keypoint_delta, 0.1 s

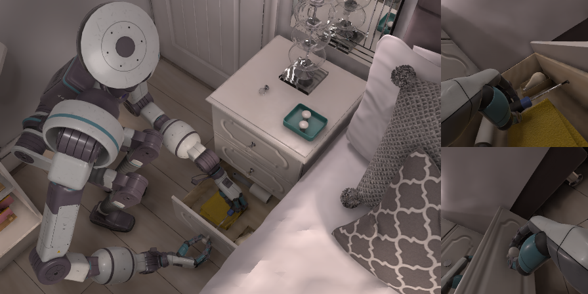R -122 1842 780, 65 0 76, 74 18 -64, 21, tips 22 38 153, 33 80 155, 9 79 154. L 17 1826 939, 20 97 -17, -76 26 60, 25, tips 21 -34 153, 33 -78 154, 9 -80 154. Base. Camera 2018, -2 82 57, 100 3 0

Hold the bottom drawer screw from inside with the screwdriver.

R500500500511512490489488510t503535486i497480493m498482492 L498500499511496491489504508t503461485i498517494m499518492 B500500500
